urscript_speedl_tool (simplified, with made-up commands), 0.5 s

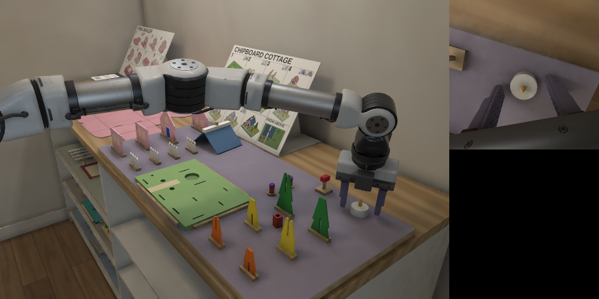R 291 442 673, 7 98 18, 91 1 -42, 60. Base. Camera 481, 0 42 91, 100 1 0

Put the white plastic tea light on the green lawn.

speedl(in_tool([0.000, -0.001, 0.000, 0.00, 0.02, 0.00]), a=5)
rq_move(180)
set_base([0.000, 0.000, 0.000])
